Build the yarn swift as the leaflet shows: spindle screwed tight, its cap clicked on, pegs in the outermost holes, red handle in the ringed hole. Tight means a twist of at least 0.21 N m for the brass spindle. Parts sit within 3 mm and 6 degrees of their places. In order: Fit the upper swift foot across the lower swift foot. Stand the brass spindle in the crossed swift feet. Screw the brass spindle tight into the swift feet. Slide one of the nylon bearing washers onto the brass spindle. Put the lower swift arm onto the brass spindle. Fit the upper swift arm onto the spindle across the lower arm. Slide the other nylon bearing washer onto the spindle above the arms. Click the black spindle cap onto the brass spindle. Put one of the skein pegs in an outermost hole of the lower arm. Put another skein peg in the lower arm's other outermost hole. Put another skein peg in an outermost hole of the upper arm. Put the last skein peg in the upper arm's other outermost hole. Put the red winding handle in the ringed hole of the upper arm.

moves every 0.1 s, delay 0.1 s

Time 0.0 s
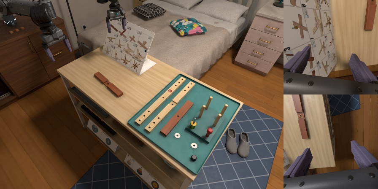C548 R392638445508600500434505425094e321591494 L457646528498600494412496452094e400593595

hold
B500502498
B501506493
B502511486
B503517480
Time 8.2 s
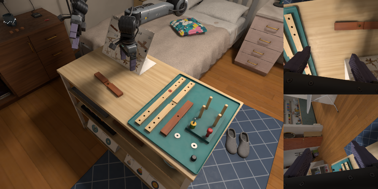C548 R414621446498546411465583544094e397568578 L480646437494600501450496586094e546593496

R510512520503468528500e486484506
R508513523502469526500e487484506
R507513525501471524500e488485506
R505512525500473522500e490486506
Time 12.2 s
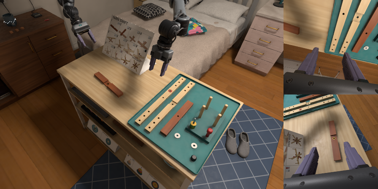C548 R420649489550567445426500433062e384552585 L519648421480596480573501431058e551592514

L518499492487543493500
L518499492487543493500
L518500493487542492500
L518499492486541491500e550487487
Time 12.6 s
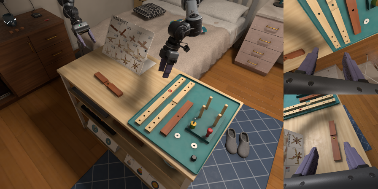C548 R420649489550567445426500433062e384552585 L527647417476594476514479403058e567591508

L518499492486542491500e547484488
L518499492485542490500e545482488
L519499492485541490500e543480489
R500500500 L520499492485541489500e540477489
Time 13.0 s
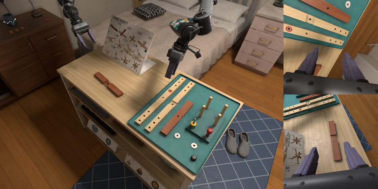C548 R420649489550567445426500433062e384552585 L535647414473592471450461422058e588585502

L520499491484541489500e537475489
L520499491483541488500e535475489
L521500491483540488500e532474489
L521500491483540487500e529473489
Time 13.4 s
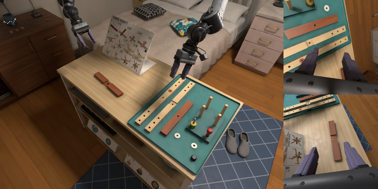C548 R420649489550567445426500433062e384552585 L544647410470589467410462478058e605574497

L523500490482540486500e526472488
L524502490482539486500e523472488
L525503489483537486500e520474488
L522503490486530489500
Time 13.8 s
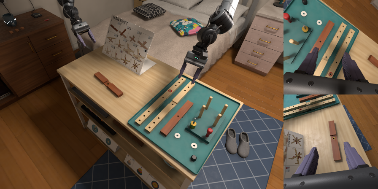C548 R420649489550567445426500433062e384551585 L554647405467586462411484542058e616562491

L517503493490521492500
L509502497494511496500
L503500499
hold
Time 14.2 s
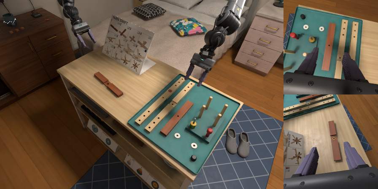C548 R420649489550567445426500433062e384552585 L560648403465585460425500566058e621555487

hold
L500501500
R500503500 L500504500
R500509500e500508499 L500508500e500509500
R500515500e499515500 L500514500e500516500
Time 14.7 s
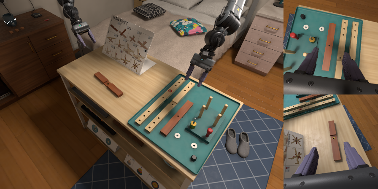C548 R419649489550567445426500433062e384552585 L560649403465585460424500565058e621555487

R500520500e500520500 L500520501e500520500
R500523500e501522499 L500524500e499522499
R500525500e501523498 L500526500e498523499
R500522500e501522499 L500522501e499521500
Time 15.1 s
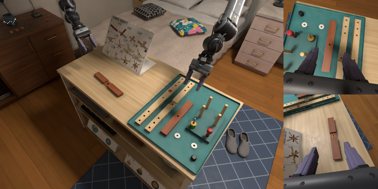C548 R420658489550567445426500433062e384560584 L560658403465585460424500565058e621563487

R500520500e500520500 L500520500e500520500
R500520500e500520500 L500520500e500520500
R500520500e500520500 L500520500e500520500
R500519500e500519500 L500518500e500519500
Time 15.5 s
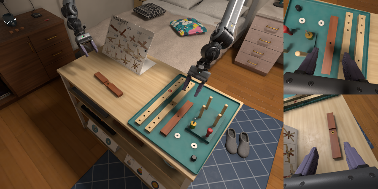C548 R420668489550567445426500433062e385570584 L560667403465585460424500565058e620573487

R500519500e500519500 L500519500e500519500
R500519500e500520500 L500520500e500520500
R500519500e500520500 L500520500e500520500
R500518500e500519500 L500518500e501519500
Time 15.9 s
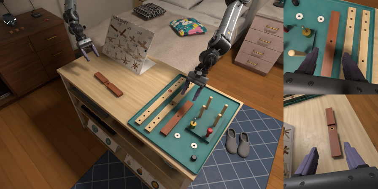C548 R420676489550567445426500433062e385578584 L560676403465585460424500565058e620581487

R499519500e500519500 L500518500e501519500
R499521500e500520500 L500520500e500520500
R500520500e500520500 L500521500e500520500
R501517500e499519501 L500518500e501519500
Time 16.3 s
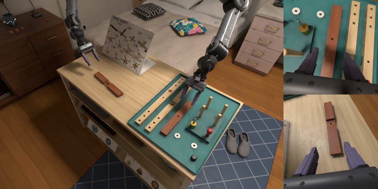C548 R419685489550567445426500433062e385587584 L560685403465585460424500565058e620590487

R500512500e498516503 L500512500e502516501
R499506500 Le502509501
L500501500
hold
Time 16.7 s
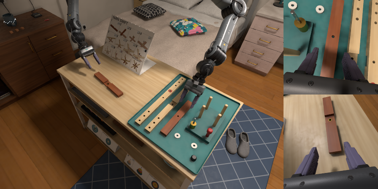C548 R419690489550567445426500433062e384594585 L560690403465585460424500565058e621597488

R501501500
hold
L500501500
R503504495 L496507497500500499500
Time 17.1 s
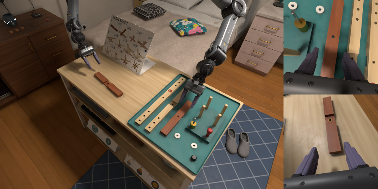C548 R419690489550567445426500433062e384593585 L560690403465585460424500565058e621597487

R508510488 L491516492
R511514483 L490521490
R512516481 L492523492
R510517485 L495522496
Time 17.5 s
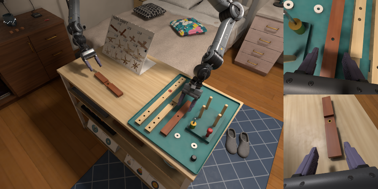C548 R422694484550567445426500433062e386597580 L557696400466585460424500565058e617601484

R507518490 L498519499500500500460
R503517496 L500512501500500500460
R501516499 L500504501500500500460
R500511500 L501501500
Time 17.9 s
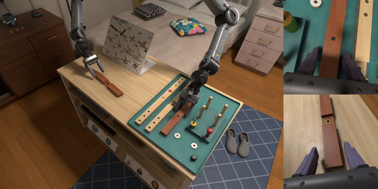C548 R426702479550567445426500433062e390602573 L556704399466585460424500565058e613605482

hold
L500500500500500500460
R499500501501500500460 L499500500500500500490
R500500500501500500460 L500500500500500500490
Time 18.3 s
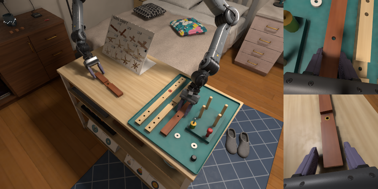C548 R426704479550567445426500433062e392604572 L556704399466585460424500565039e613605482

R500500499500500500460 L500500500500500500490
R500500500
R500500501500500500460
R500500500500500500490
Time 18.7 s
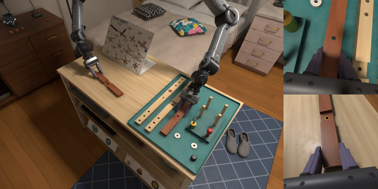C548 R426704479550567445426500433040e392603572 L556704399466585460424500565039e613605482

R500500500500500500490
R500500500500500500490
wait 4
L500489500
L498478501e508491504
L490474505
